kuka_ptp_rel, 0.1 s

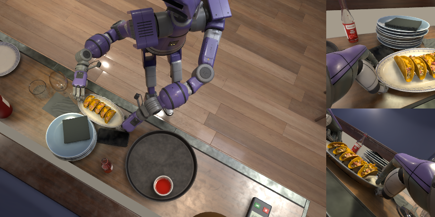R joints -20 6 70 121 96 -40 -53, 221 -539 26, 64 -23 -74, 70 -24 67, 11, tips 13 28 124, 20 50 124, 4 59 126, -13 51 122. L joints 94 -21 -90 55 -101 38 -140, 395 -378 15, -40 -37 -84, -69 72 1, 28, tips 14 -18 124, 14 -76 125, 6 -45 65, -10 -42 57. Torso joints 468. Camera 873 -424 1333, -35 19 -92, 28 96 9

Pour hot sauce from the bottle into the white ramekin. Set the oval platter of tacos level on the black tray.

R: GRIP(0.0)
L: GRIP(12.4)
